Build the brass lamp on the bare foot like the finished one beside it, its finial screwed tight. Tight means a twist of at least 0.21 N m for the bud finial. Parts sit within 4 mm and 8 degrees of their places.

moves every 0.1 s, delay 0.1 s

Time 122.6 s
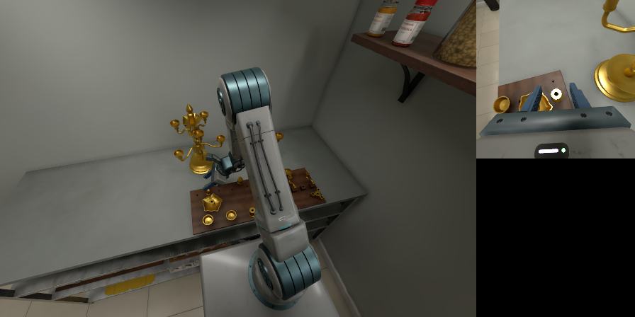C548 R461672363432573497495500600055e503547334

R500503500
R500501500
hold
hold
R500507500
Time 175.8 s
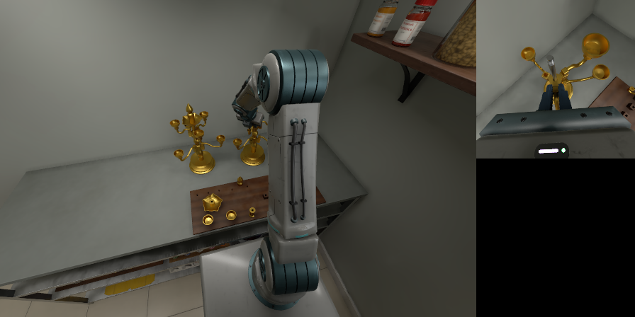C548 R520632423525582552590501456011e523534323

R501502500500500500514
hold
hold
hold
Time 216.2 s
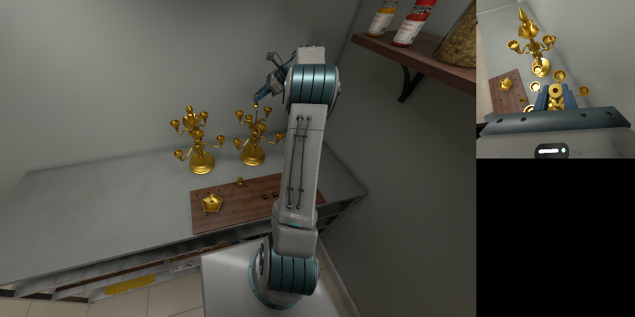C548 R520600427433573513514495599025e537543335

R501508500
R500508499
R500510499
R500511499
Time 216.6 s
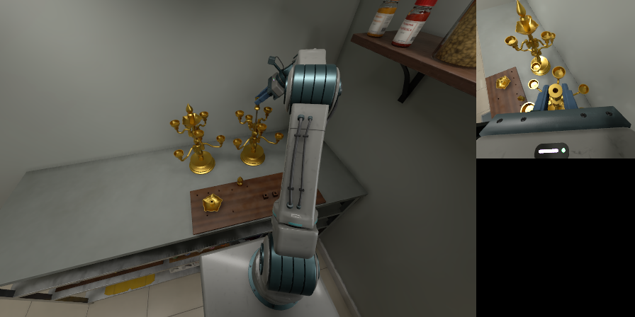C548 R521604427433573514514494599025e538544336

R500507499
hold
hold
R500508500496500501500
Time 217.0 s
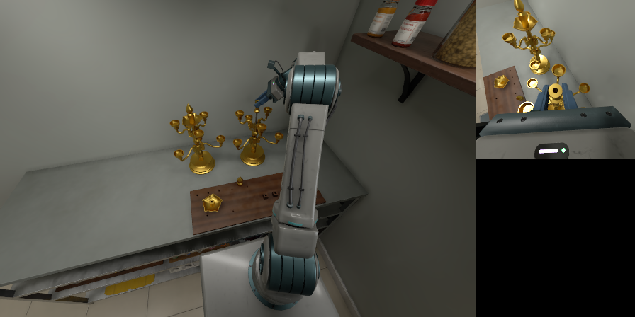C548 R521606427433573514514494599025e538544336

R500518501494500501500
R500531502495500501500
R500536501
R500532499
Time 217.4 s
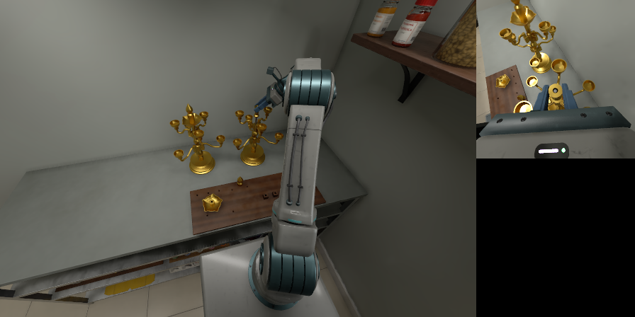C548 R521617428432573509514500599025e539549341

R500523499
R500516500
R500512500
R500506500
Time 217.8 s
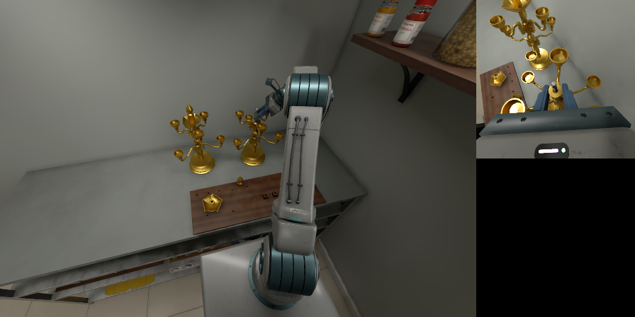C548 R521625428432573510514500599025e539551342

hold
hold
R500502500499500499513
hold
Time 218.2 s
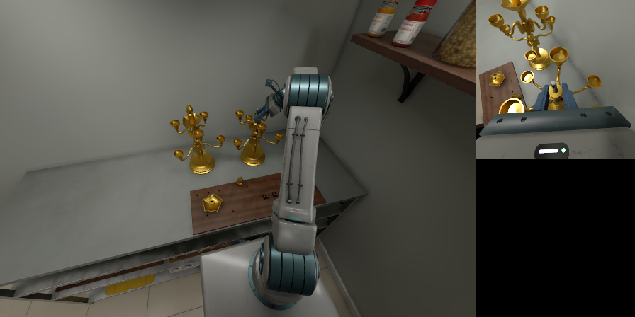C548 R521625428432573510514500599036e539551343

hold
hold
hold
hold
R507493499
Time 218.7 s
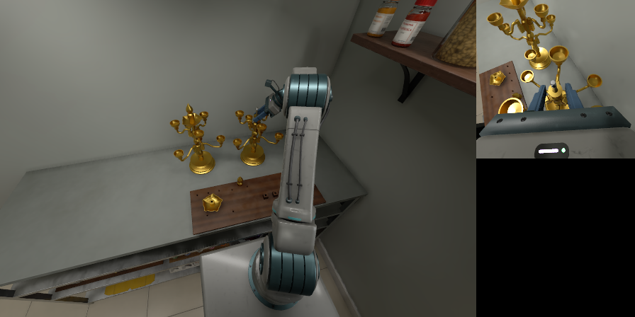C548 R521626428433573509514500599038e539551343

R514484496
R517472486500499500500
R513466473500498500500
R500470461500496500500
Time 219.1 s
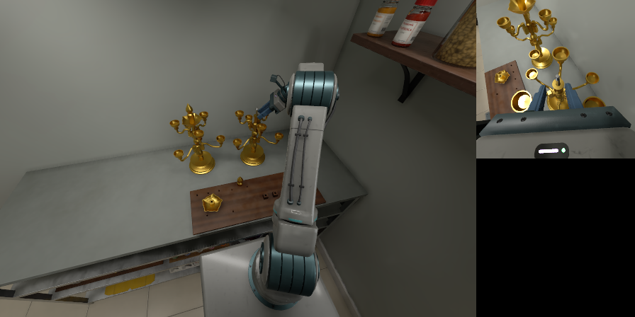C548 R526616422432573509513500599038e540546337

R487481454500495500500
R475498453500495500500
R470512454500495500504
R469523457500494500500
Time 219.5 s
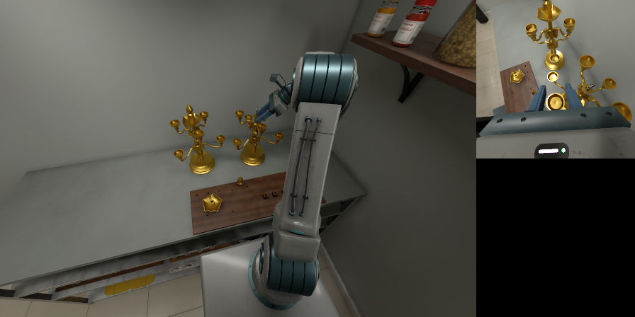C548 R519614404432573505506500600038e537534324

R469528460499494500500
R469530463499495500500
R469532464500495500500
R470533464500495500500e488497496
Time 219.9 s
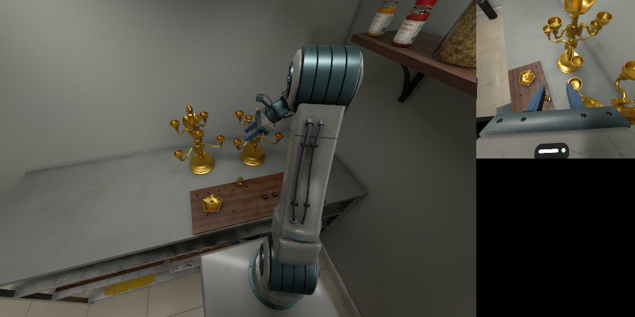C548 R507624390432573500500500600042e534531319

R470535465500495500500e488500499
R470535466500495500500e491502502
R470536467500495500500
R471535467499495500500
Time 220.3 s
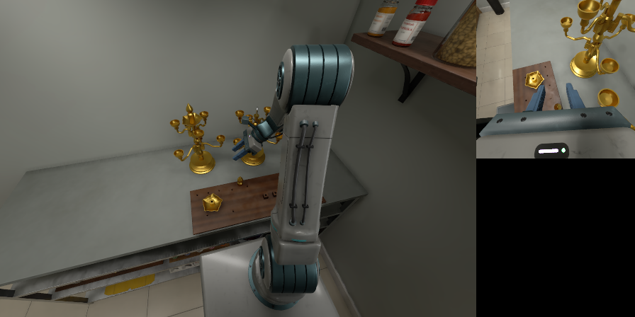C548 R493640374432573495492500600042e529531319

R470536467499495499500
R470536467500495499500
R471537468500496500500
R472539469500496500500
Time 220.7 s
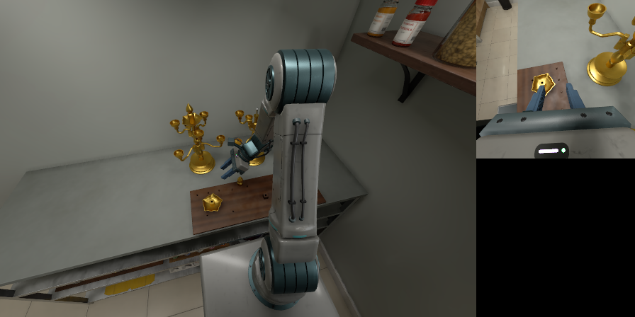C548 R481655360432573490485500599042e525535325

R473540470500496500500
R475542473500496500500
R479543476500496500500
R486537484
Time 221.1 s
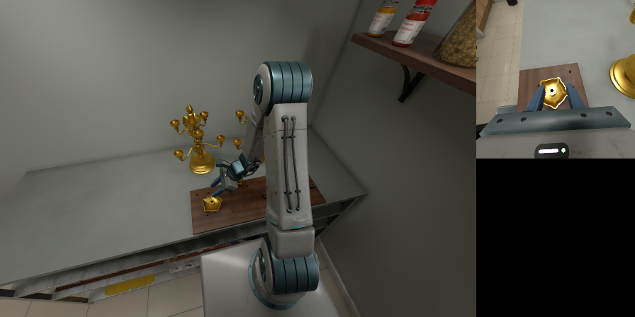C548 R470673349433573486479500598042e521545337

R493527492
R498516498
R500509499
hold
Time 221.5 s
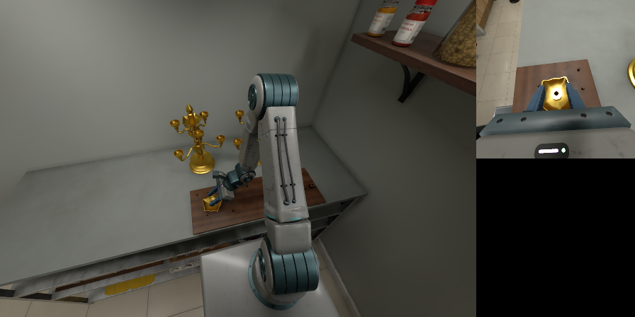C548 R468681347433573485479500598042e520552343

hold
hold
R500508501
R500515501
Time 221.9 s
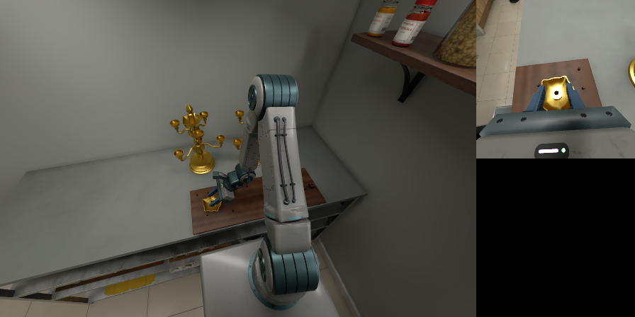C548 R468682347433573485479500598042e520553345

R500518500
R500514500
R500508500
hold
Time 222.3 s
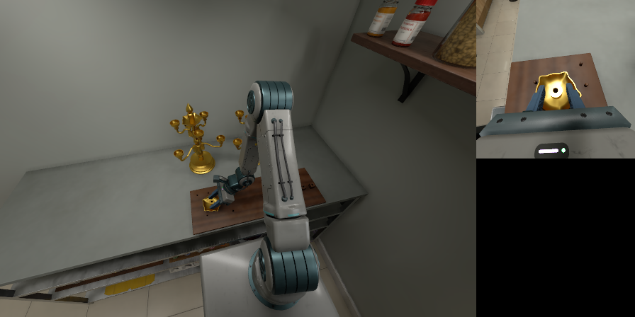C548 R468688347433573485479500598042e520558348

hold
R500500500500500500460
R500500500500500500460
R500500500500500500470
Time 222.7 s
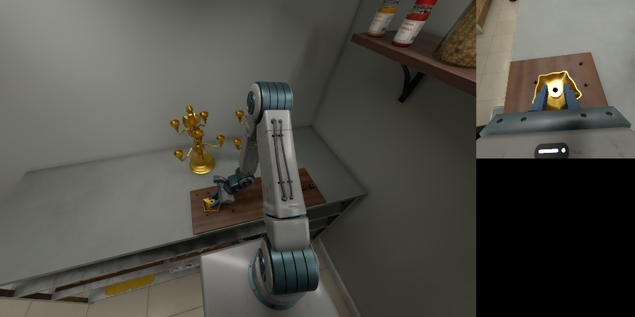C548 R468688347433573485479500598025e520558349

hold
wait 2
R500491500
R501479501
R504464505
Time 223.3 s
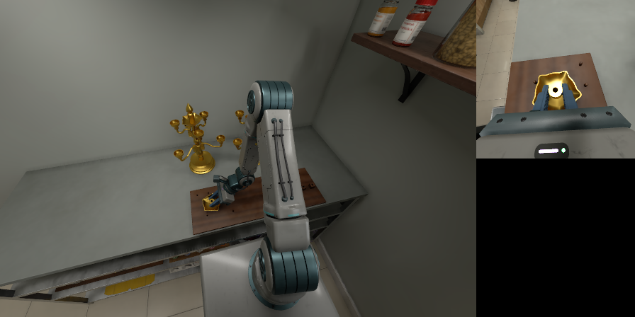C548 R469686347433573485479500598025e520557348

R509454512500502500500
R515451519500503500500
R519452524500504500500
R521455529500504501500
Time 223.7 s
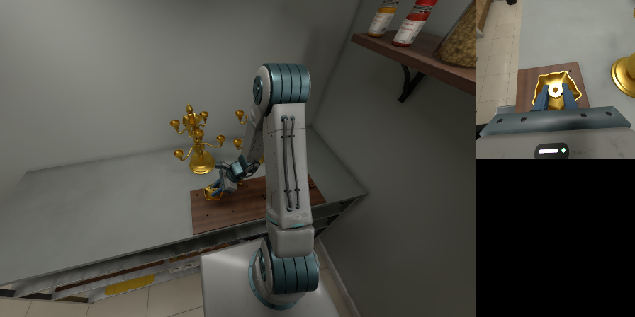C548 R474666354433573488482500598025e523540332

R523457532500505501500
R524460533500505500500
R525460534500505500500
R524461534500505500500
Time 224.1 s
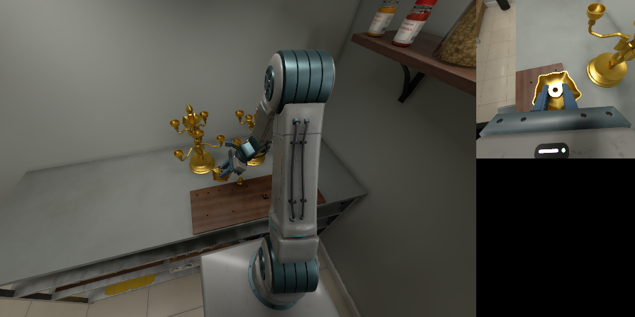C548 R484648367432573492489500599025e527533322

R525461534500505500500
R525462535500505500500
R526462535500505501500
R526462535500505501500
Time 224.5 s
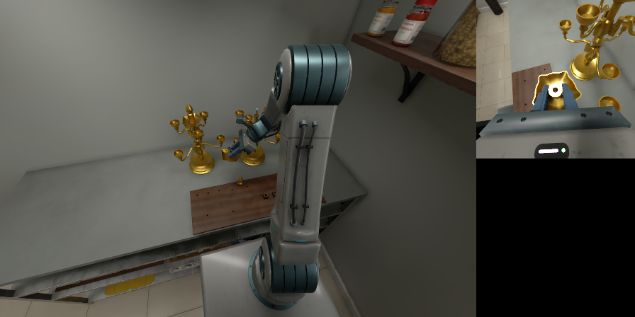C548 R494633381432573497496501600025e529530318

R526462536501506500500
R525463536501506500500
R525464536500505500500
R526465538500505501500
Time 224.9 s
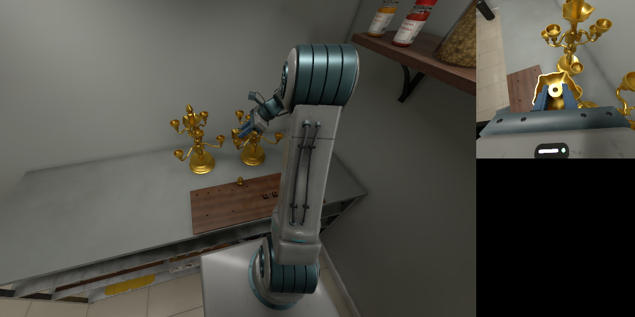C548 R505617396432573503504500600025e532531319

R526466539500505501500
R525470541500505500500
R525475543500505500500
R522483544501505500500
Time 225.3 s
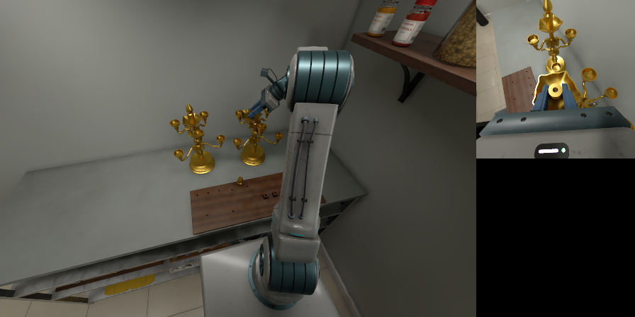C548 R516605413432573507511501599025e535536327

R518491542501504501500
R512499533
R507503524
R503502512
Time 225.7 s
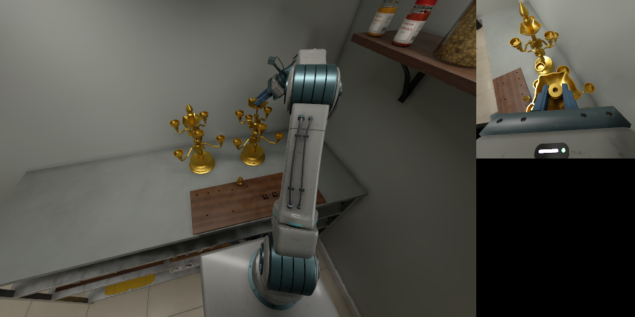C548 R521604427432573509514501599025e538545337

R501500504
hold
hold
R499504499503500499500
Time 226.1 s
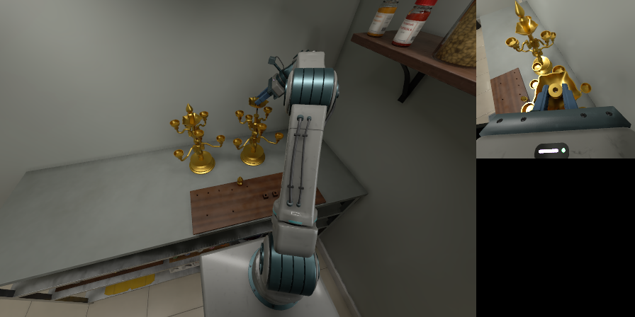C548 R521604428432573510515500599025e539546338

R499507497505500499500
R499508497504500499500
R500507499
hold
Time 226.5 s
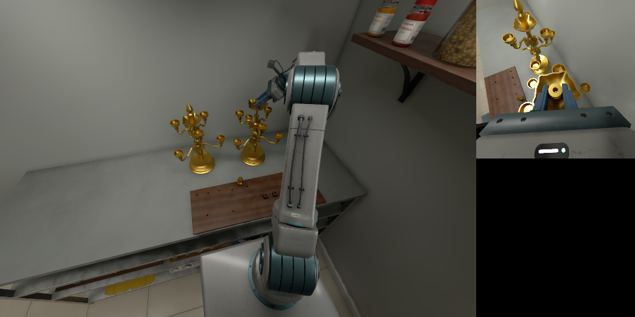C548 R521607428433573514515495599025e538544337

R500502500
R500499499
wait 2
R500501499
R500504498
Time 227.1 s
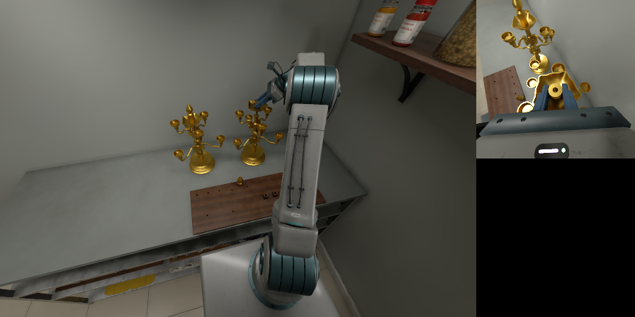C548 R521608427433573513514495599025e538545337

R500508498
R500510498500500501500
R499507498
hold
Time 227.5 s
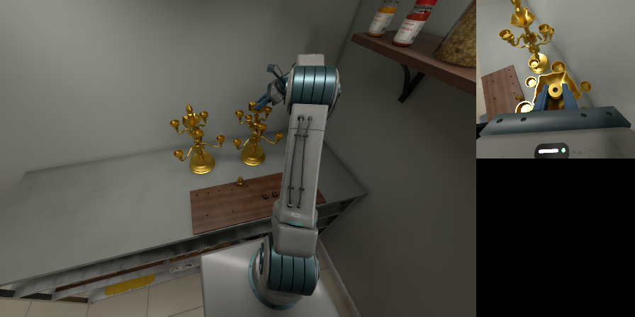C548 R521611427433573514515494599025e538545337

hold
R499504499497500500500
R500509500494500501500
R500513500
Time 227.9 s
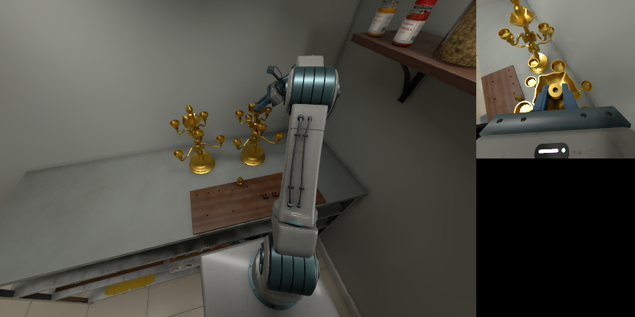C548 R521612428433573513515497599025e538545337

R500512500
R500509499
R500508500
hold
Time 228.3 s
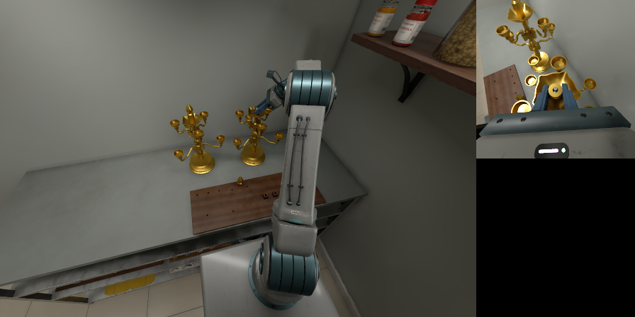C548 R521617428432573511515500599025e539548340

hold
R500502500500500500510
hold
hold
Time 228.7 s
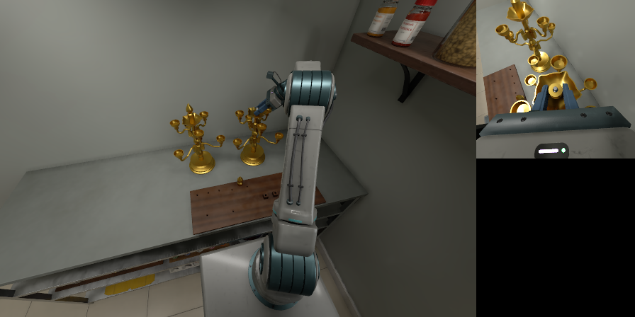C548 R521617428432573510515500599035e539548340

hold
hold
R500500500
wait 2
R507492498
R514484496500498499500
R518480487500488497500
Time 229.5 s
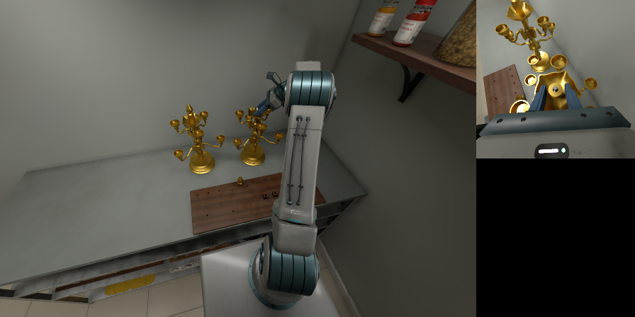C548 R523616427432573510515500599035e540548339

R515484477500477495500
R509491473500471494500
R503497472500469494500
R499501471501468494500
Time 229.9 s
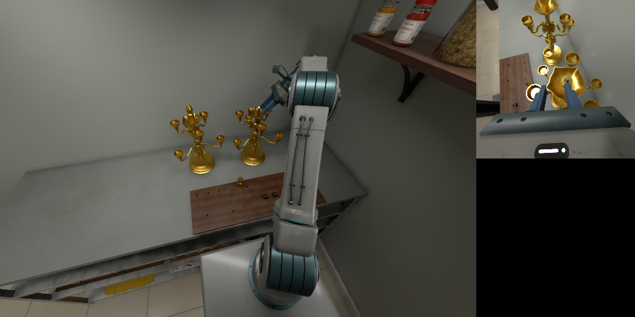C548 R528610420436577493489499599035e541549340

R497504472502468494500
R496505473503468494500
R496506474503468494500
R496507475504468495500
